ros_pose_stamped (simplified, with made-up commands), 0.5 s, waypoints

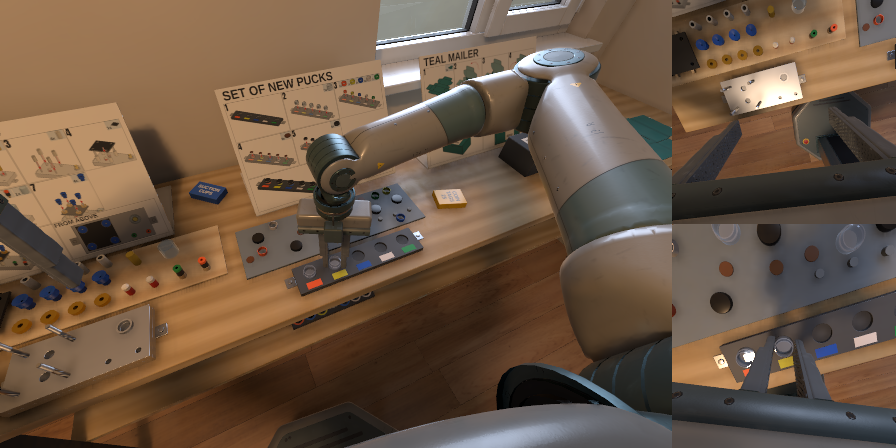R 459 -122 786, 0 0 -100, -34 -94 0, 27. L 389 296 1015, 0 0 -100, 0 -100 0, 128. Camera 129 -22 1312, 62 -19 -76, -29 -96 0
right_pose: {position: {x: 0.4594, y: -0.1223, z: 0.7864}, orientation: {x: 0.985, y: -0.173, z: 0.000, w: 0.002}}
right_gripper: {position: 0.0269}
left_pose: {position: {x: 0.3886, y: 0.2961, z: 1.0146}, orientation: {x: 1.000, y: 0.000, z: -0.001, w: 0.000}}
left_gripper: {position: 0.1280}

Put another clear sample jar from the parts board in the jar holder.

right_pose: {position: {x: 0.4595, y: -0.1225, z: 0.7842}, orientation: {x: 0.985, y: -0.173, z: 0.000, w: 0.002}}
right_gripper: {position: 0.0419}
left_pose: {position: {x: 0.3887, y: 0.2960, z: 1.0145}, orientation: {x: 1.000, y: 0.000, z: -0.001, w: 0.000}}
